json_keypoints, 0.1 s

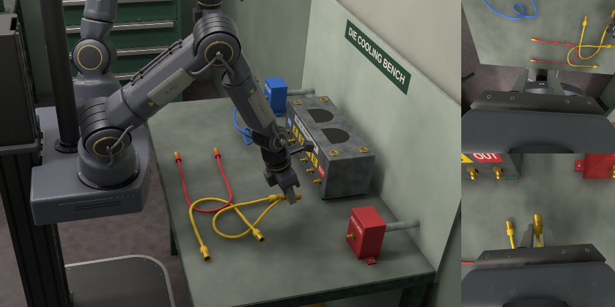R 530 -231 80, 34 4 -94, 9 -100 -1, 18. L 375 95 385, 0 0 -100, 0 -100 0, 40. Base. Camera 41 -1366 1034, 22 80 -56, 97 -25 3
{"right": {"points": [489.0, -235.1, 192.2, 528.5, -211.8, 79.8, 531.8, -249.2, 79.5]}, "left": {"points": [374.8, 95.0, 505.5, 375.0, 65.3, 385.5, 375.2, 125.0, 385.5]}, "base": [0.0, 0.0, 0.000]}

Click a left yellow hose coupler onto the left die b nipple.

{"right": {"points": [498.5, -163.9, 197.3, 538.9, -147.1, 84.6, 540.2, -176.5, 84.5]}, "left": {"points": [375.4, 96.8, 505.2, 375.6, 66.9, 385.2, 375.8, 126.6, 385.2]}}
